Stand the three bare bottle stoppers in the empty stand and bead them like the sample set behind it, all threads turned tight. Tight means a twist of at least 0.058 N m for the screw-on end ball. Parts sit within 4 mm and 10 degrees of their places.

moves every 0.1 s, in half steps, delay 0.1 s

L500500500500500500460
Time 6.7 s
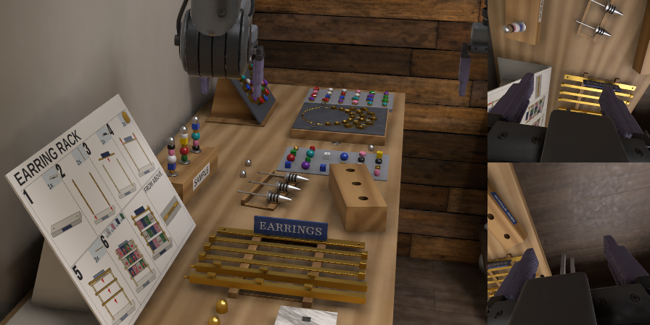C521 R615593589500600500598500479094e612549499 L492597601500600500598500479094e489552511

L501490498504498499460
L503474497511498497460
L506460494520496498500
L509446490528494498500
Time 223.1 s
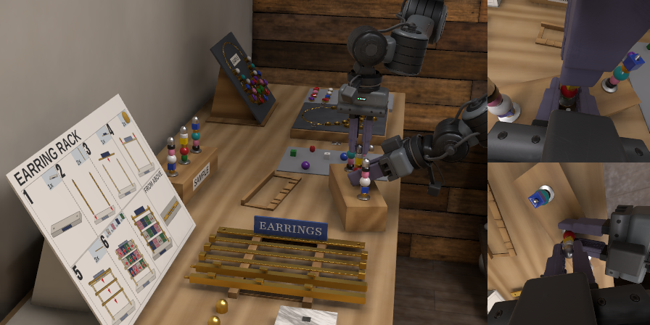C521 R558629609500600500593500462015e601574678 L556644610420550533538500593026e660557559

R500500500500580500500
R500502500500552500510e500500500
R500502500500526500509
hold
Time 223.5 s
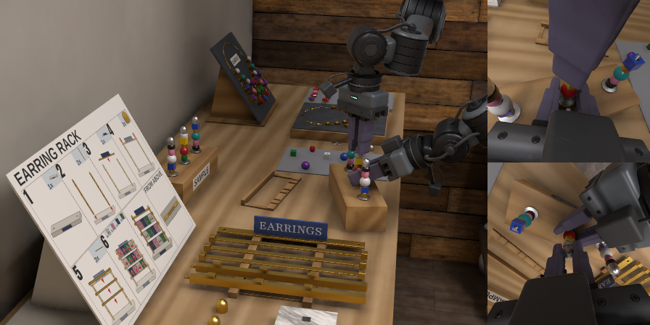C521 R558629609500600500561500420015e600573677 L556644610420550533538500593026e660557559

hold
R500500500500492500500
R500498500500452500500
R502498501500408500500
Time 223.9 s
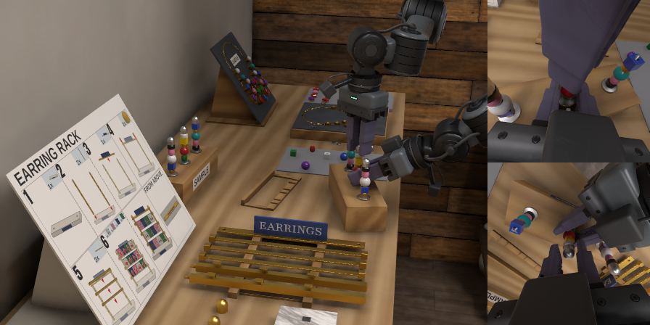C521 R558629609499600500565501424024e601574677 L556644610420550533538500593026e660557559

R502498501500390500500
R499498502500386500500
R500498500500386500500
R502500501500388500500
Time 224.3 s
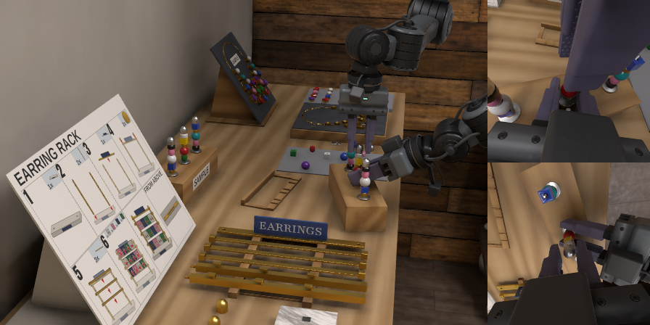C521 R558629609500600500600501499024e605575681 L556644610420550533538500593026e660557559

R502500501500388500500
R499498502500388500500
R500498500501388498500
R500500500501388498500
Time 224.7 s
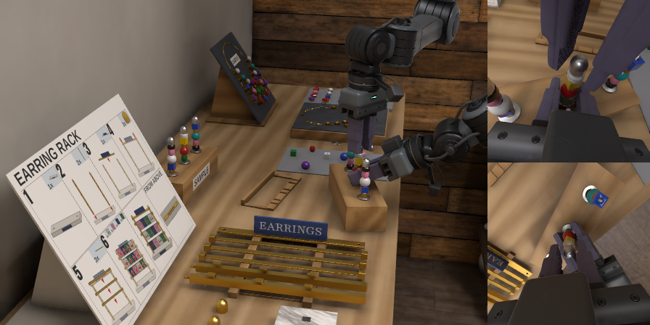C521 R558628609499600500566500575024e610575682 L556644610420550533538500593026e660557559

R502500501498388499500
R502498501498388499500
R500498500500386500500
R498500499500386500500
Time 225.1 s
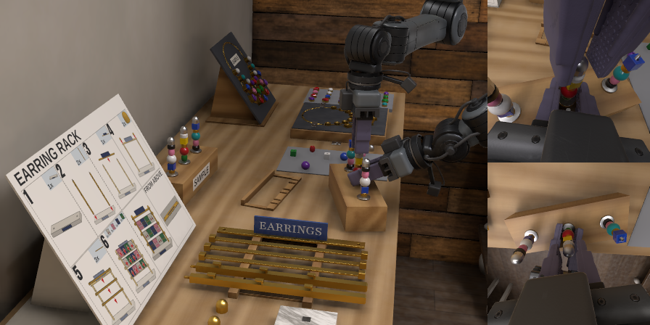C521 R559628609500600500484500599024e613575682 L556644610420550533538500593026e660557559

R500502500500388500500
R502500501500388500500
R502500501500388500500
R500500500500388500500
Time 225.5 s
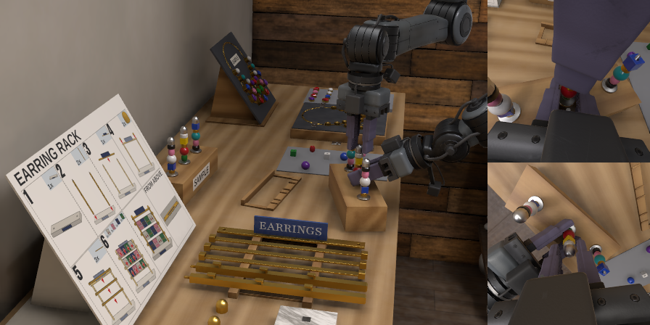C521 R559628610500600500414500551024e615575680 L556644610420550533538500593026e660557559

R498500499500388500500
R499500502500388500500
R502500501500386500500
R502500501500388500500
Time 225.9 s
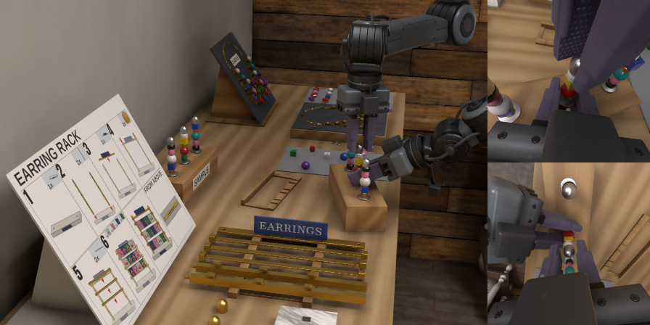C521 R559628610500600500406500467024e616575676 L556644610420550533538500593026e660557559

R500500500500388500500
R500500500500388500500
R498500499500388500500
R500500500502388501500e495496482
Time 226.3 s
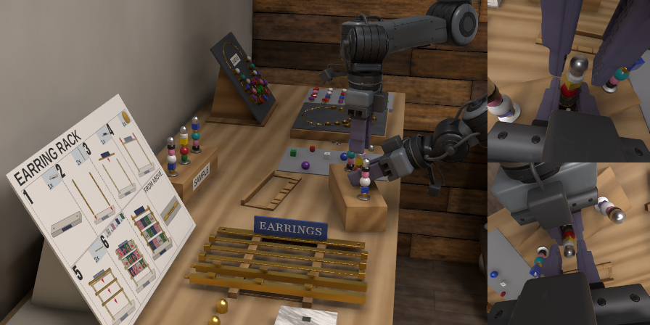C521 R559628609500600500464500407024e615574671 L556644610420550533538500593026e660557559

R500500500502386501500e498498495
R501500503500386500500e501500498
R500500500500388500500e501500498
R500500500500392500500e500500500
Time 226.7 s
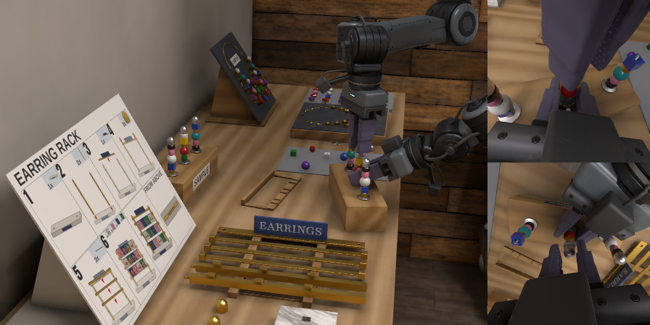C521 R559628610500600500549500413024e614574668 L556644610420550533538500593026e660557559

R500500500500416500500e499500502
R500500500500444500476
R500500500500472500500
R500500500
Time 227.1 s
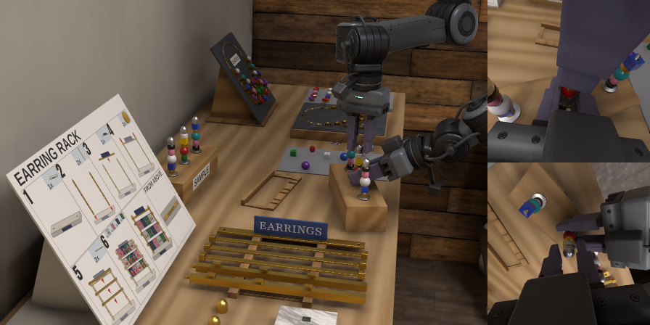C521 R559628609500600500588500452024e614574668 L556644610420550533538500593026e660557559

hold
hold
hold
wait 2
R500500500500548500500
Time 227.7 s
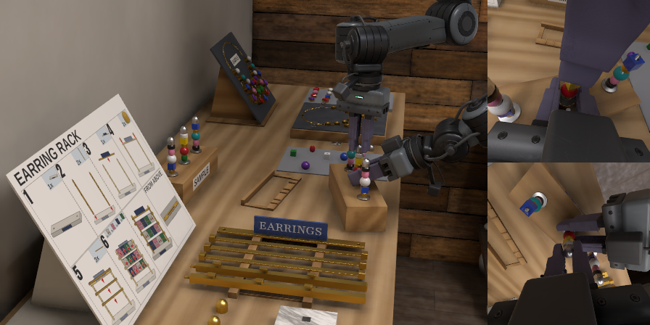C521 R559628609500600500588500453014e614574668 L556644610420550533538500593026e660557559

R500500500500596500500
R500500500500612500500
R500500500500614500500
R500500500500612500500
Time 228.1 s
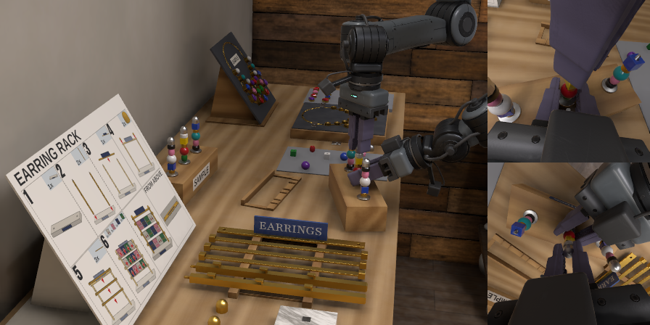C521 R558628609500600500547500412014e615574672 L556644610420550533538500593026e660557559

R502500501500612500500
R502500501500612500500
R500500500500612500500
R500500500501612498500
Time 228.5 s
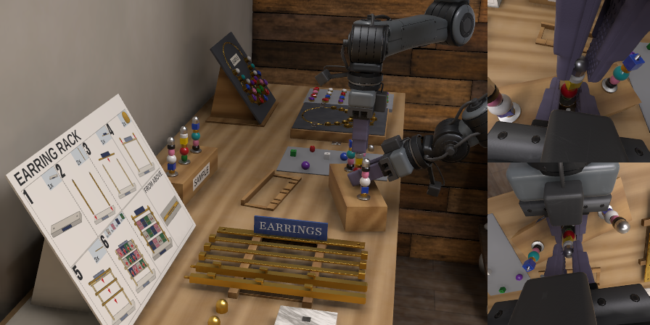C521 R559628609500600500463500407014e615575677 L556644610420550533538500592026e660557559

R500500500501612498500
R502500501500612500500
R502500501500614500500
R502500501500614500500
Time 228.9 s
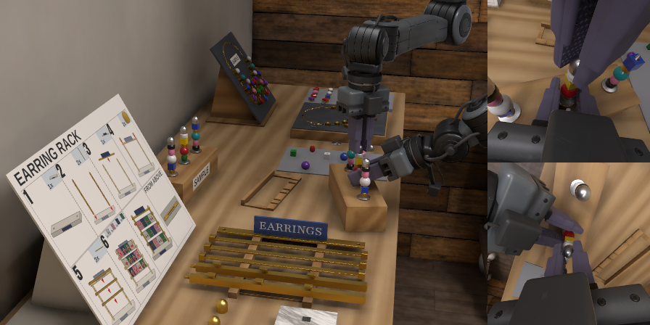C521 R558628609500600500405500468014e615575680 L556644610420550533538500592026e660557559

R500500500501612498500
R500500500501612498500
R502500501500612500500
R502500501500612500500
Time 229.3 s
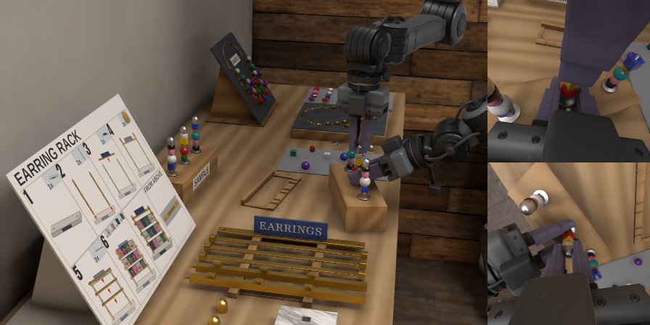C521 R558628609500600500415500553014e612575682 L556644610420550533538500593026e660557559

R502500501500612500500
R500502500500612500500e478498495
R500502500500614500500
R500502500500614500500
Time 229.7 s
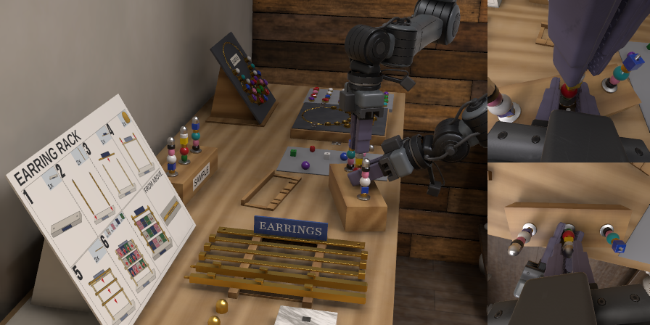C521 R559628609500600500486500599014e609575682 L556644610420550533538500593026e660557559

R502502501500612500500
R502502501500612500500
R502502501500612500500
R500502500500612500500
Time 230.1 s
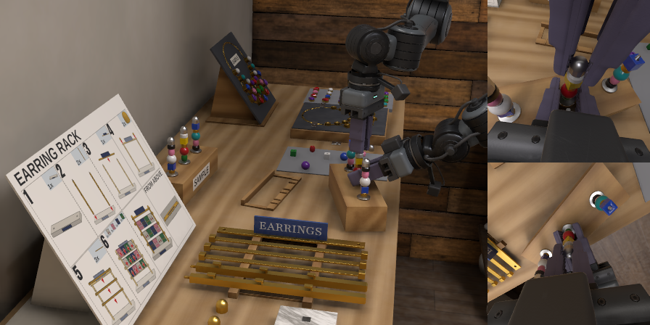C521 R559628609499600500567500574014e604574680 L556644610420550533538500593026e660557559

R500502500500612500500e485496489
R500502500500612500500e495500496
R502502501498612499500e501500498
R502502501498614499500e503500499
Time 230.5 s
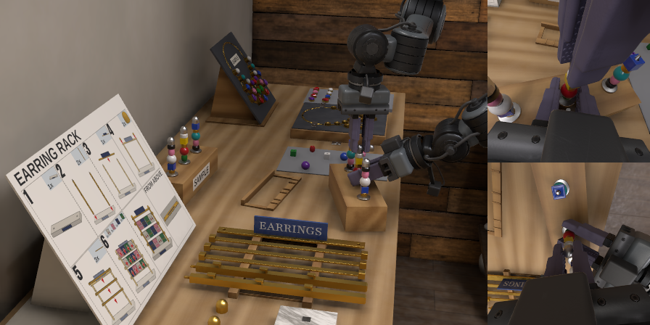C521 R558629609499600500600501497014e601574678 L556644610420550533538500593026e660557559

R500502500501608498500e501500498
R500502500501582498500
R500502500500556500510e503500499
R502502501500528500500
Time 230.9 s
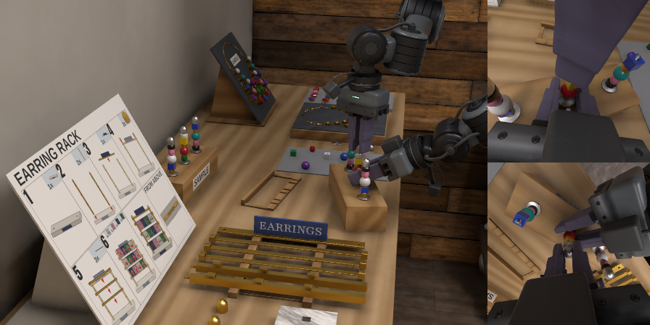C521 R558629609500600500569500428014e600574678 L556644610420550533538500593026e660557559

hold
hold
hold
hold
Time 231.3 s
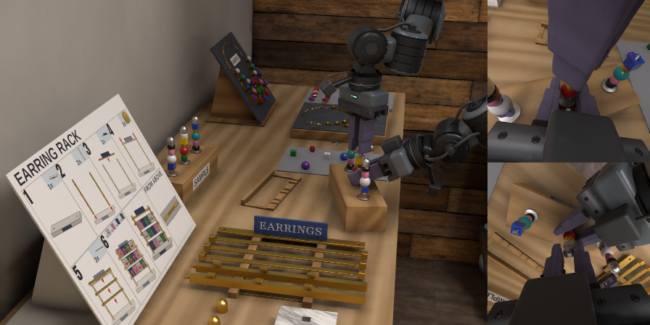C521 R559629609500600500559500419024e600574678 L556644610420550533538500593026e660557559

R498498499500492500500
R500498500500452500500
R499500502500408500500
R501502503500390500500
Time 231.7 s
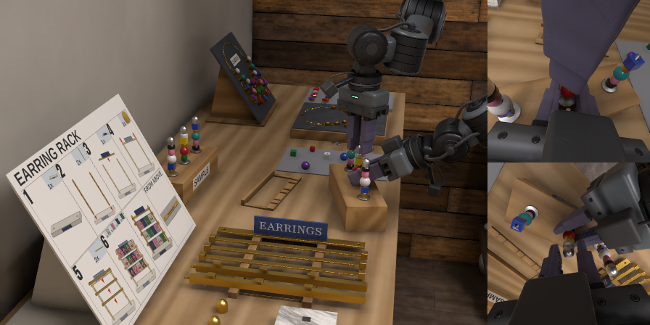C521 R559629609500600500571500430024e601574679 L556644610420550533538500593026e660557559

R500500500500388500500
R500500500500386500500
R500498500498386499500
R500500500498388499500
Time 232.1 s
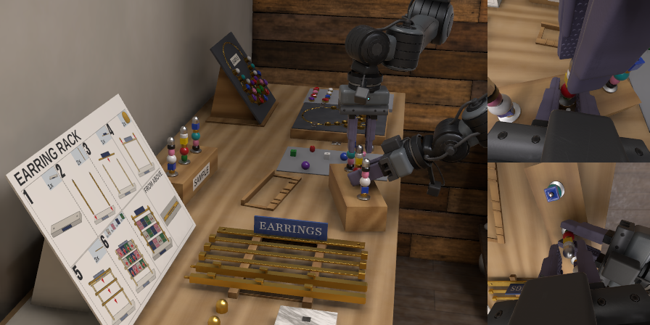C521 R559629609500600501600500509024e606575681 L556644610420550533538500593026e660557559

R500500500500388500500
R500500500500386500500
R500500500500388500500
R502500501500388500500
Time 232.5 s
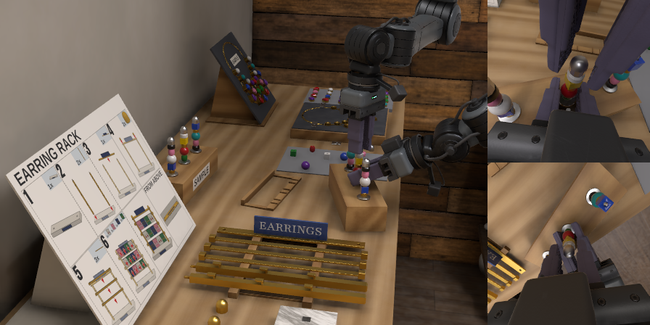C521 R558629609500600500557500582024e611575682 L556644610420550533538500593026e660557559

R500500500500388500500
R500500500498388499500
R500500500498388499500
R500500500500388500500
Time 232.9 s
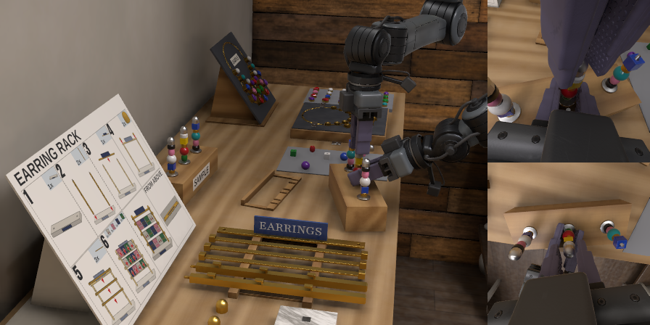C521 R559629609500600500474500597024e614575681 L556644610420550533538500593026e660557559

R500500500500386500500
R500500500500386500500
R500500500500388500500
R500500500500388500500
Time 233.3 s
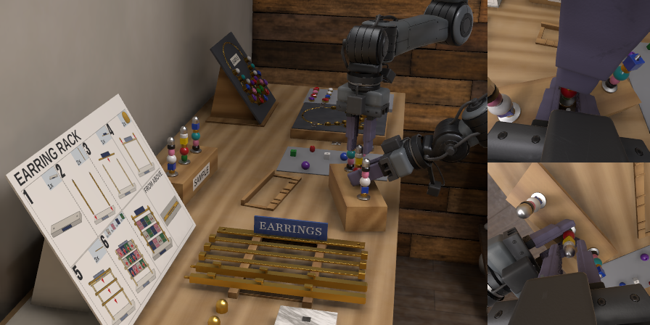C521 R559629609500600500409500541024e615575679 L556644610420550533538500593026e660557559

R501500503502388501500
R500500500502388501500
R500500500500388500500
R500500500500388500500
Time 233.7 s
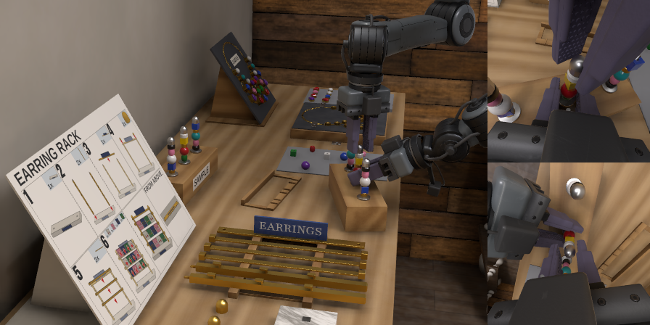C521 R559629609500600500410500457024e615575675 L556644610420550533538500593026e660557559

R502500501500388500500
R500500500501388498500
R500500500501386498500e496496479
R500500500500386500500e498498495
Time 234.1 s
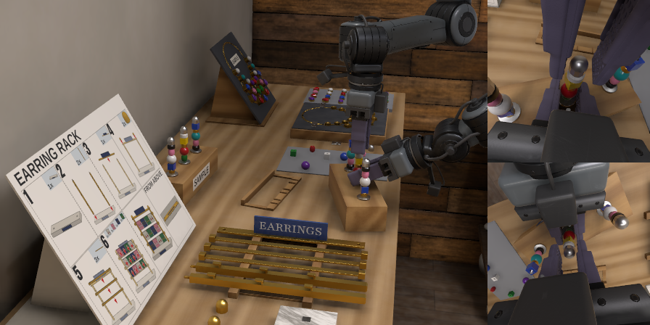C521 R559629610500600500474500403024e614574669 L556644610420550533538500593026e660557559

R501500503500388500500e499500502
R500500500500388500500e500500500
R500500500500392500500e498500499
R500500500500416500500e500500500
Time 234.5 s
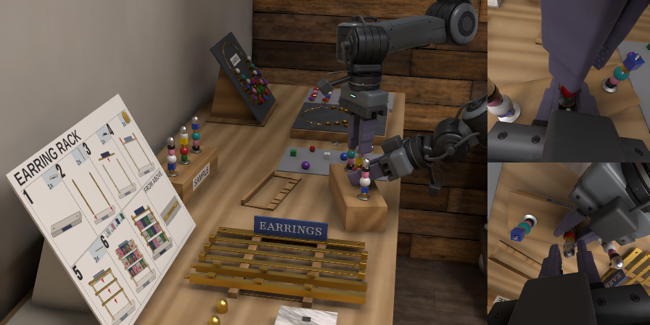C521 R559629609500600500558500418024e614574668 L556644610420550533538500593026e660557559

R500500500500446500476
R500500500500472500500
hold
hold
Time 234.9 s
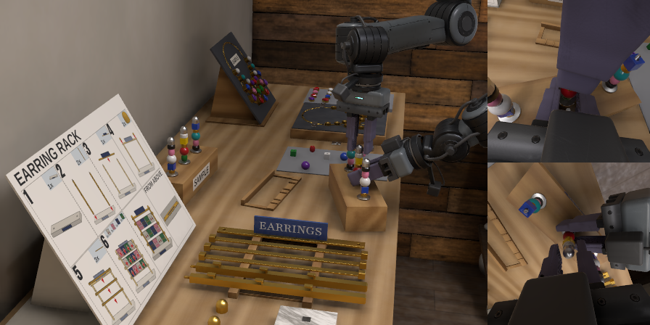C521 R559629609500600500588500453024e614574668 L556644610420550533538500593026e660557559

hold
hold
hold
hold
R500500500500548500500
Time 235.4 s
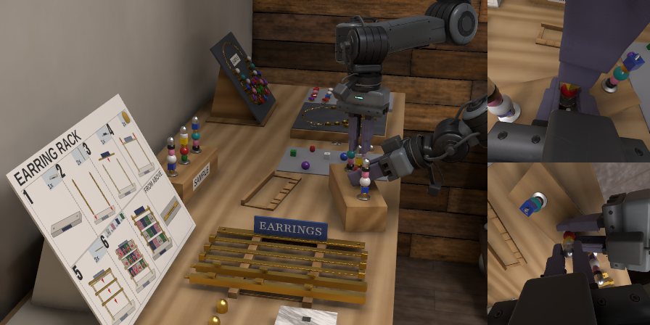C521 R559629609500600500588500453015e614574668 L556644610420550533538500593026e660557559

R500500500500596500500
R500500500500612500500
R502500501500612500500
R502500501500612500500
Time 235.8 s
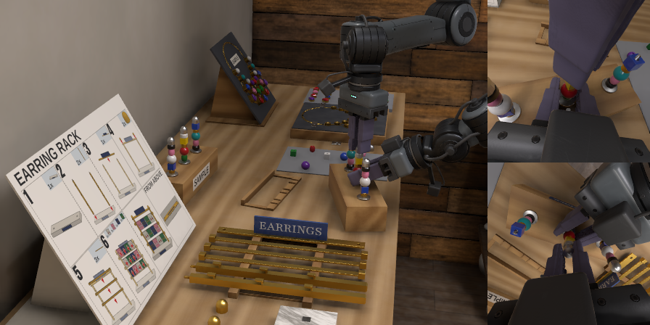C521 R558629609500600500538500407015e615575673 L556644610420550533538500593026e660557559

R500500500500614500500
R500500500500612500500
R500500500500612500500
R502500501500612500500
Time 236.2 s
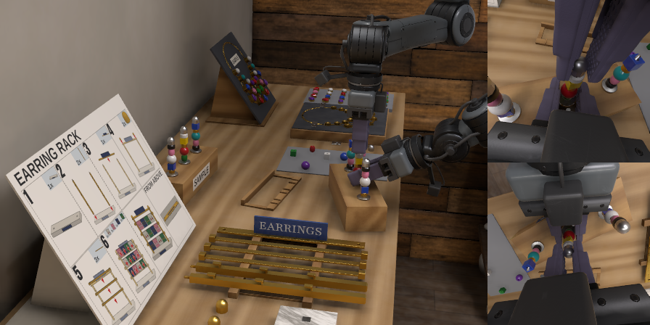C521 R558629609500600500463500407015e615575677 L556644610420550533538500593026e660557559

R500500500500612500500
R500500500501614498500
R500500500501612498500
R502500501500612500500
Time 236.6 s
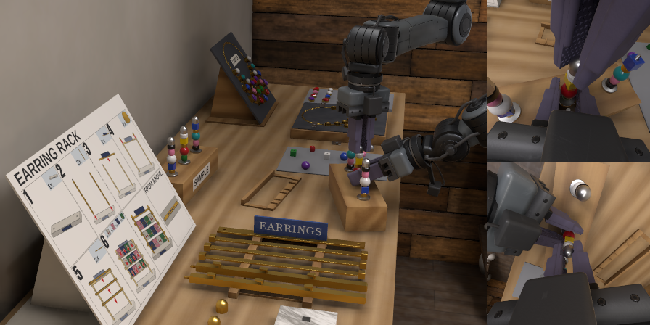C521 R558629609500600500405500469015e615575680 L556644610420550533538500593026e660557559

R502500501500612500500
R502502501501612498500
R500502500501612498500
R502502501500614500500
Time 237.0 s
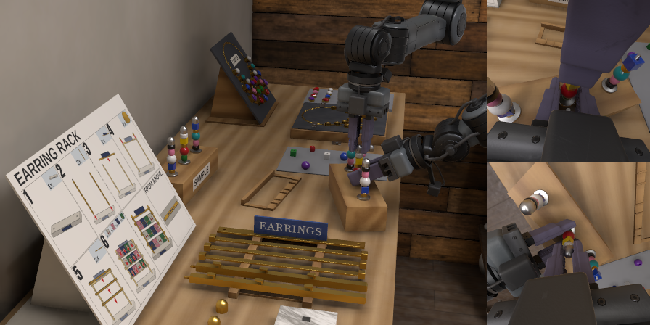C521 R558629609500600500415500553015e613575682 L556644610420550533538500593026e660557559

R502502501500614500500
R502502501500612500500e478498495
R502502501500612500500
R502502501498612499500
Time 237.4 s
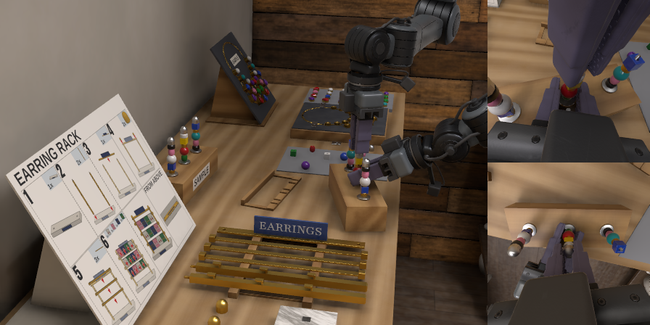C521 R558629609499600500486500599015e609575682 L556644610420550533538500593026e660557559

R500502500499612497500
R500502500501612498500
R502502501500612500500
R502502501500612500500
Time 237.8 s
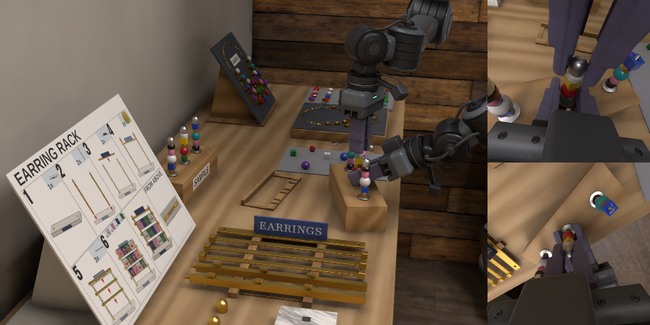C521 R558629609500600500567500574015e604574680 L556644610420550533538500593026e660557559

R502502501500612500500e484498491
R500502500500612500500e495500498
R502502501500614500500e503500499
R502502501500614500500e504500500
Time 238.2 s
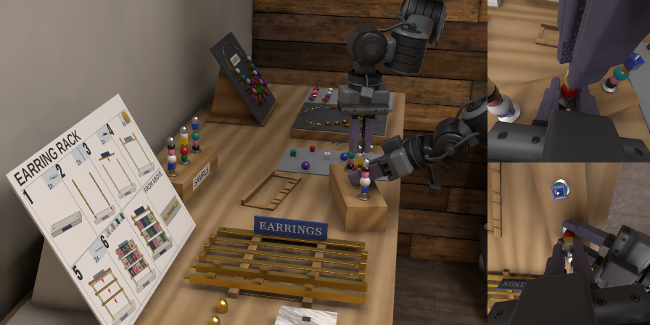C521 R558629609499600500599500486015e601574678 L556644610420550533538500593026e660557559

R500502500501608498500e503500499
R500502500501584498500
R502502501500554500510
R502502501500528500509
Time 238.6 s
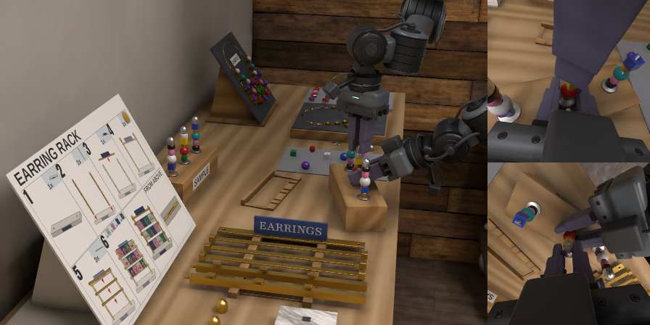C521 R558629609500600500569500428015e600574678 L556644610420550533538500593026e660557559

hold
hold
hold
hold
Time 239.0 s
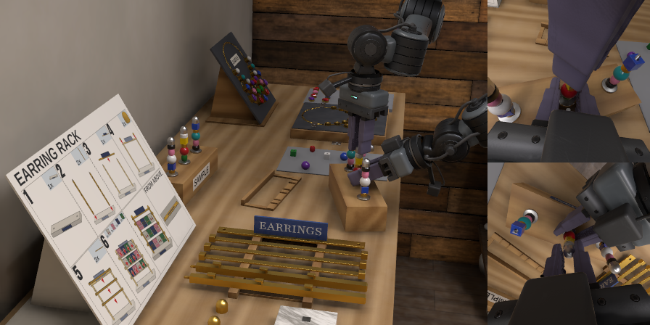C521 R559629610500600500559500419024e600573677 L556644610420550533538500593026e660557559

R498498499500490500500
R500498500500450500500
R500500500500408500500
R500500500500390500500
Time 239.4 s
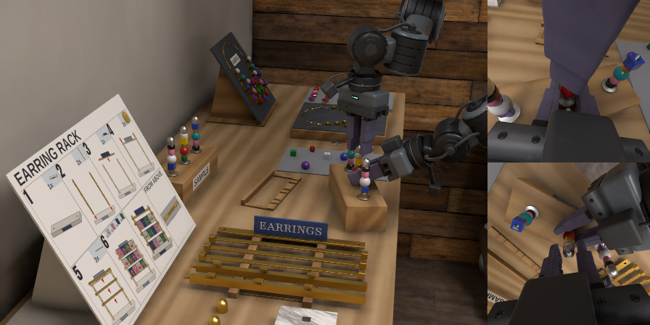C521 R559629609500600500572500431024e601574678 L556644610420550533538500593026e660557559

R500500500500388500500
R500500500498388499500
R499500502498388499500
R500500500500388500500
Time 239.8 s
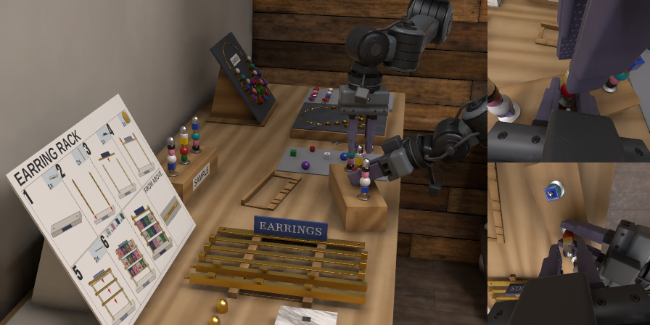C521 R559629609500600500600500509024e606575681 L556644610420550533538500593026e660557559

R500500500500388500500
R500500500500386500500
R500500500500386500500
R502500501498388499500
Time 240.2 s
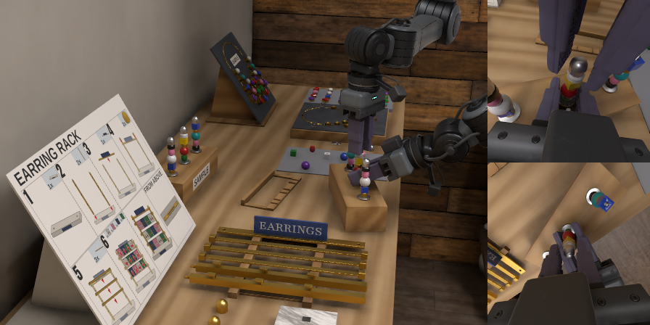C521 R558629609500600500557500582024e610575682 L556644610420550533538500593026e660557559

R502500501498388499500
R500500500500388500500
R498500499500388500500
R500500500500388500500
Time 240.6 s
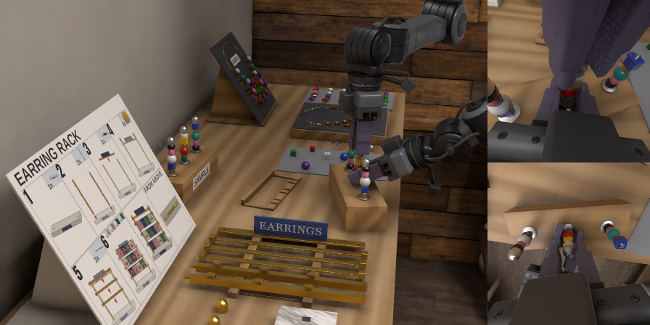C521 R559629609500600500474500596024e613575682 L556644610420550533538500593026e660557559

R500500500500388500500
R500500500500388500500
R500500500500388500500
R500500500500388500500
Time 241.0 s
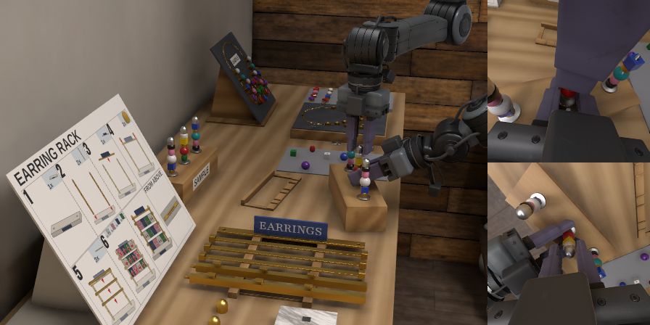C521 R559629609500600500409500542024e615575679 L556644610420550533538500593026e660557559

R500500500500386500500
R502500501500386500500
R500500500500388500500
R499500502500388500500
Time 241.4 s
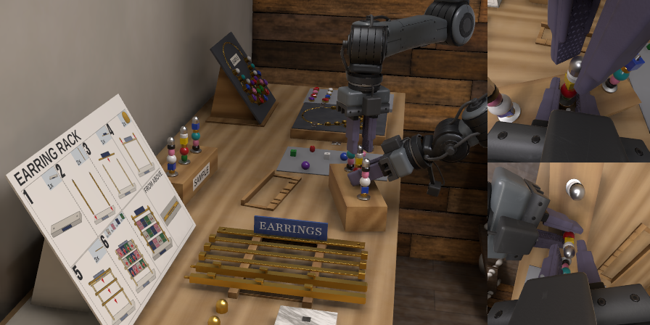C521 R559629609500600500410500457024e615575675 L556644610420550533538500593026e660557559

R500500500500388500500e493494466
R502500501502388501500
R500500500502388501500e496496480
R500500500501388498500e500500496
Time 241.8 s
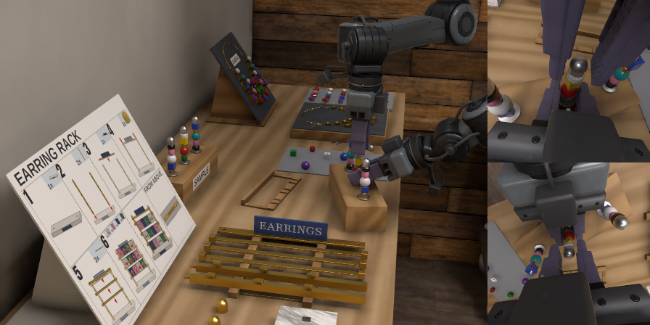C521 R559629609500600500475500403024e614574669 L556644610420550533538500593026e660557559

R500500500501388498500e502500501
R500500500500386500500e500500500
R499500502500390500500e500500500
R499500502500416500500
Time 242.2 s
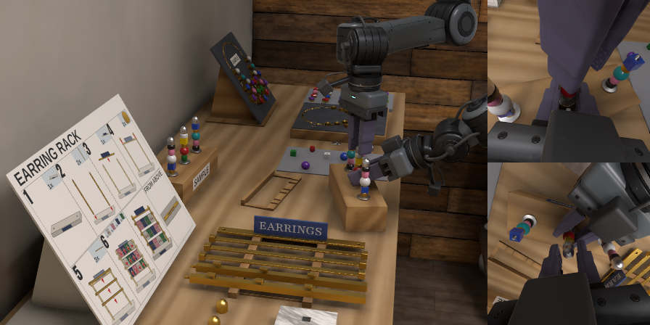C521 R559629609500600500558500419024e614574669 L556644610420550533538500593026e660557559

R500500500500446500476e500500500
R500500500500472500500
hold
hold
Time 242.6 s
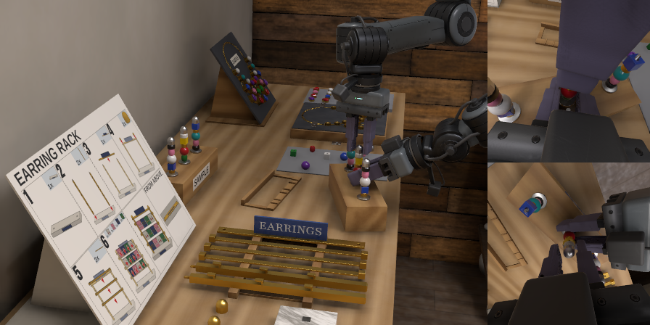C521 R558629609500600501588500453024e614574668 L556644610420550533538500593026e660557559

hold
hold
hold
hold
R500500500500546500500
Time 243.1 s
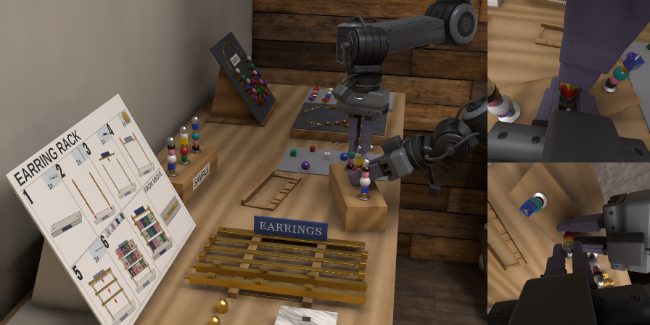C521 R558629610500600500588500453014e614574668 L556644610420550533538500593026e660557559

R500500500500594500500
R500500500499608502500
R500500500499608502500
R500500500500608500500
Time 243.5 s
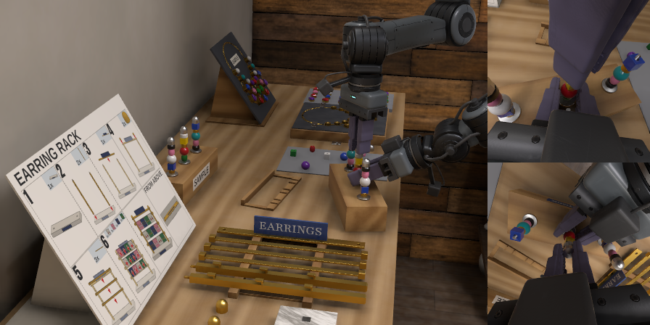C521 R559629609500600500540500408014e614575672 L556644610420550533538500593026e660557559

R500500500500606500500
R500500500500608500500
R500500500500608500500
R500500500500608500500
